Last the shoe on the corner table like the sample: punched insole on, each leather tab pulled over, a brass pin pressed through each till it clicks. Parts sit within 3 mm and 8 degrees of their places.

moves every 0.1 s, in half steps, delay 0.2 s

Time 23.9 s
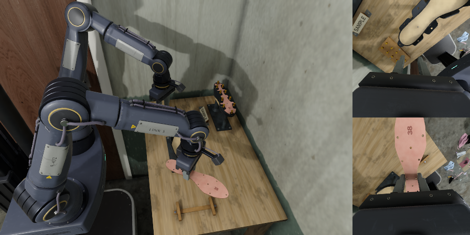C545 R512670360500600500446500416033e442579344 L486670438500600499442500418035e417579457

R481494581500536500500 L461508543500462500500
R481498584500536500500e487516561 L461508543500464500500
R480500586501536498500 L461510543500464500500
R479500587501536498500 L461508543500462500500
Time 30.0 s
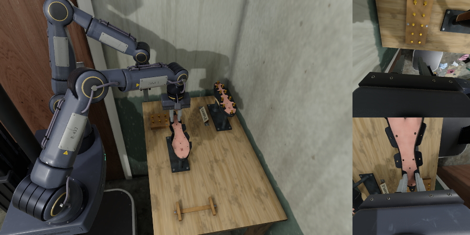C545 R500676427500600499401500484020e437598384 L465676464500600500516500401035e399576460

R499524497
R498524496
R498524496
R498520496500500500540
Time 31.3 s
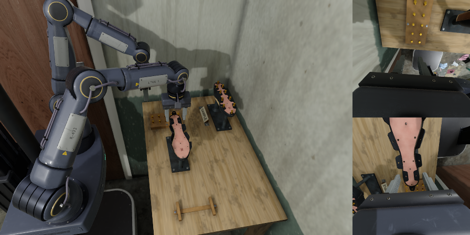C545 R501673425500600500401500484060e437596383 L465676464500600500516500401035e399576460

R504504469e500492490
R504512476
R501518484
R498518492
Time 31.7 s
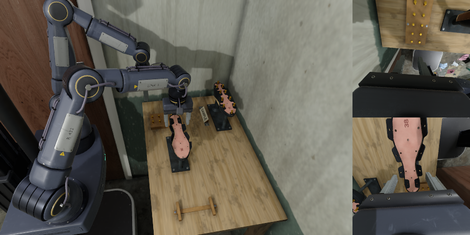C545 R502673418500600500401500484077e436593380 L465676464500600500516500401035e399576460

R498512496
hold
hold
R499498497500500500486
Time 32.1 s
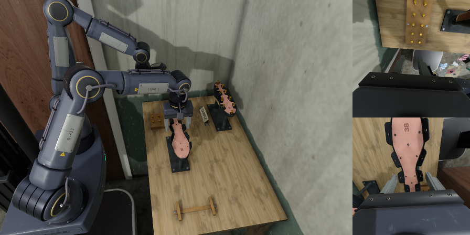C545 R502677416500600500401500484077e437594380 L465676464500600500516500401035e399576460

hold
hold
R498498499
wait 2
R498502499500500500494
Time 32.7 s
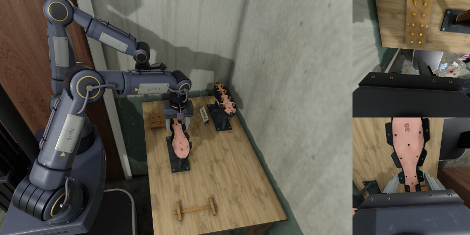C545 R502676416500600500401500484064e437594380 L465676464500600500516500401035e399576460

R498496499
R499492497
hold
hold
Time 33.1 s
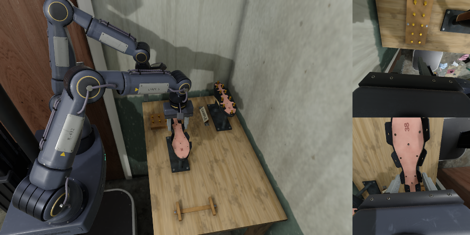C545 R502677416499600500401499484057e437594380 L465676464500600500516500401035e399576460

R497498498501500498460
R497498498501500498460
R497498498500500500472
R499498497
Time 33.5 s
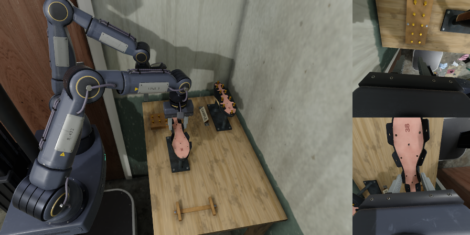C545 R503676416500600500401500484050e437593380 L465676464500600500516500401035e399576460

hold
hold
hold
R498506499
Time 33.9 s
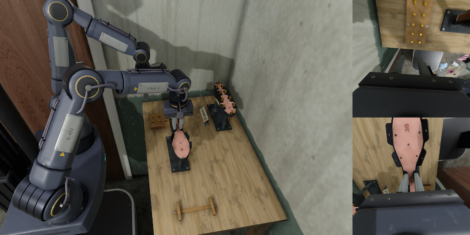C545 R502676416500600500401500484016e437593380 L465676464500600500516500401035e399576460

R498514499
R499520497
R498524496
R498524496
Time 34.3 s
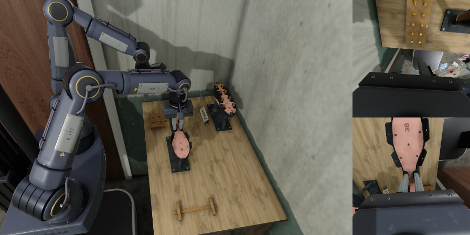C545 R502677416500600500401500484015e437594380 L465676464500600500516500401035e399576460

hold
hold
R498518496500500500540
R498510496500500500540
